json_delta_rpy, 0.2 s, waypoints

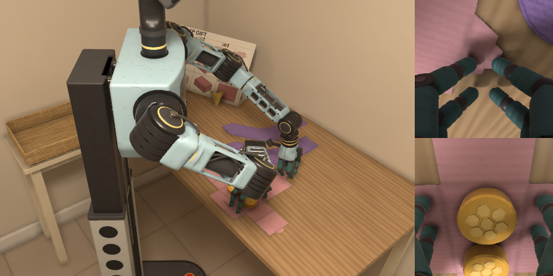R 346 71 15, 0 0 -100, -82 -57 0, 107, tips 19 -62 132, 19 61 132, -19 62 132, -19 -62 132. L 516 206 21, 12 -5 -99, 58 81 2, 14, tips 19 15 132, 19 -15 131, -19 -14 131, -19 14 131. Base. Camera 140 -907 1032, 4 79 -61, 100 -4 3

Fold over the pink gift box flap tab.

{"right": {"position": {"x": 0.0, "y": -0.4, "z": -1.9}, "rotation": {"roll": 0.1, "pitch": 0.0, "yaw": -0.1}, "grip": 0.92, "thumb": {"thumb_x": -0.1, "thumb_y": 0.5, "thumb_z": 0.1}, "index": {"index_x": 0.0, "index_y": -4.4, "index_z": 1.3}, "middle": {"middle_x": 0.0, "middle_y": -3.8, "middle_z": 1.1}, "ring": {"ring_x": 0.0, "ring_y": 0.8, "ring_z": 0.3}}, "left": {"position": {"x": -1.5, "y": -2.0, "z": -1.8}, "rotation": {"roll": -0.2, "pitch": 0.2, "yaw": 0.3}, "grip": 0.00, "thumb": {"thumb_x": -0.1, "thumb_y": -10.6, "thumb_z": -4.3}, "index": {"index_x": 0.0, "index_y": 0.7, "index_z": 0.0}, "middle": {"middle_x": 0.0, "middle_y": 0.2, "middle_z": -0.6}, "ring": {"ring_x": 0.0, "ring_y": 0.4, "ring_z": 0.1}}, "base": {"forward": 0.0, "left": -0.1, "turn_left": 0.0}}
